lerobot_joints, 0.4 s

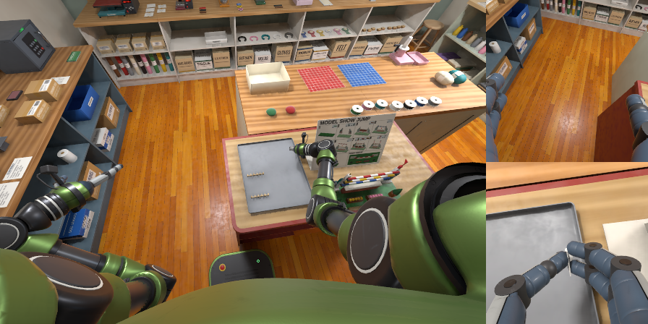R joints 29 19 62 53 -73 37, 656 -408 95, 64 -9 -77, -9 -100 4, 0, tips 0 -6 145, 12 9 146, -12 8 146. L joints 56 -1 146 76 -112 76, 420 399 458, 81 14 -58, 17 -98 0, 126, tips 0 75 145, 12 -74 147, -12 -74 147. Torso joints 823. Base. Camera 100 -11 953, 51 -8 -86, -16 -99 0
{"right_j1.pos": 29.2, "right_j2.pos": 18.7, "right_j3.pos": 61.9, "right_j4.pos": 53.3, "right_j5.pos": -72.8, "right_j6.pos": 36.9, "right_grip.pos": 0, "right_thumb_x.pos": 0.0, "right_thumb_y.pos": -5.8, "right_thumb_z.pos": 145.0, "right_index_x.pos": 11.5, "right_index_y.pos": 8.5, "right_index_z.pos": 146.3, "right_middle_x.pos": -11.5, "right_middle_y.pos": 7.9, "right_middle_z.pos": 146.3, "left_j1.pos": 56.2, "left_j2.pos": -0.9, "left_j3.pos": 145.6, "left_j4.pos": 75.6, "left_j5.pos": -112.0, "left_j6.pos": 75.7, "left_grip.pos": 100, "left_thumb_x.pos": 0.0, "left_thumb_y.pos": 75.2, "left_thumb_z.pos": 145.4, "left_index_x.pos": 11.5, "left_index_y.pos": -74.1, "left_index_z.pos": 146.5, "left_middle_x.pos": -11.5, "left_middle_y.pos": -74.1, "left_middle_z.pos": 146.5, "t1.pos": 823.3, "forward.pos": 0.0, "left.pos": 0.0, "turn_left.pos": 0.0}

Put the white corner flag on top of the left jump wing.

{"right_j1.pos": 31.0, "right_j2.pos": 11.1, "right_j3.pos": 82.5, "right_j4.pos": 50.2, "right_j5.pos": -78.1, "right_j6.pos": 49.8, "right_grip.pos": 0, "right_thumb_x.pos": 0.0, "right_thumb_y.pos": 4.1, "right_thumb_z.pos": 140.6, "right_index_x.pos": 11.5, "right_index_y.pos": 0.9, "right_index_z.pos": 143.2, "right_middle_x.pos": -11.5, "right_middle_y.pos": 0.7, "right_middle_z.pos": 143.2, "left_j1.pos": 56.4, "left_j2.pos": -1.0, "left_j3.pos": 145.6, "left_j4.pos": 75.8, "left_j5.pos": -112.1, "left_j6.pos": 75.7, "left_grip.pos": 100, "left_thumb_x.pos": 0.0, "left_thumb_y.pos": 75.2, "left_thumb_z.pos": 145.4, "left_index_x.pos": 11.5, "left_index_y.pos": -74.1, "left_index_z.pos": 146.5, "left_middle_x.pos": -11.5, "left_middle_y.pos": -74.1, "left_middle_z.pos": 146.5, "t1.pos": 823.4, "forward.pos": 0.2, "left.pos": 0.2, "turn_left.pos": 0.0}
